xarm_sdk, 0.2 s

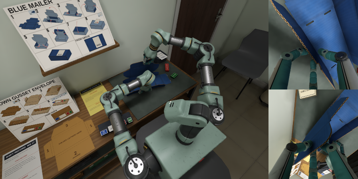R 596 -208 235, 30 19 -93, -95 17 -27, 0, tips 0 -10 145, 5 4 145, -5 2 146. L 511 -131 55, 36 -9 -93, 89 -25 37, 31, tips 0 23 147, 20 -11 147, -21 -12 146. Base. Camera -42 234 862, 57 -29 -77, -52 -85 -6
right.set_servo_cartesian([595.6, -208.3, 235.4, -163.7, 13.6, -96.1])
right.set_gripper_position(0)
right.move_thumb(0.0, -9.6, 145.4)
right.move_index(4.6, 3.5, 145.4)
right.move_middle(-4.5, 2.4, 145.8)
left.set_servo_cartesian([510.8, -131.0, 54.6, 158.4, -0.3, 74.4])
left.set_gripper_position(183)
left.move_thumb(0.0, 23.1, 146.5)
left.move_index(20.0, -11.3, 146.7)
left.move_middle(-20.7, -11.8, 146.4)
base.move(0.0, 0.0, 0.0)

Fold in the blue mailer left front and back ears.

right.set_servo_cartesian([595.4, -208.2, 235.2, -163.7, 13.5, -96.1])
right.set_gripper_position(253)
right.move_thumb(0.0, 19.5, 124.2)
right.move_index(-28.2, -16.7, 110.0)
right.move_middle(30.9, -17.4, 108.6)
left.set_servo_cartesian([512.3, -131.4, 54.4, 158.4, -0.3, 74.4])
left.set_gripper_position(130)
left.move_thumb(0.0, 18.1, 146.5)
left.move_index(15.0, -9.3, 146.7)
left.move_middle(-16.7, -9.8, 146.5)
base.move(0.1, -0.1, 0.0)
